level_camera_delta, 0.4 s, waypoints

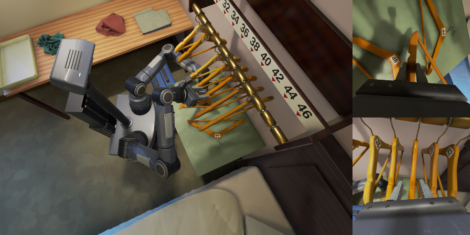R 97 699 356, 78 53 32, 47 -17 -87, 44. L 159 1104 513, 14 93 -34, -23 -31 -92, 23. Base. Camera 1966, -4 95 32, 100 4 0

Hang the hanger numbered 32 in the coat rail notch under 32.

R430550480468485496500 L480486470491482523477 B500501499
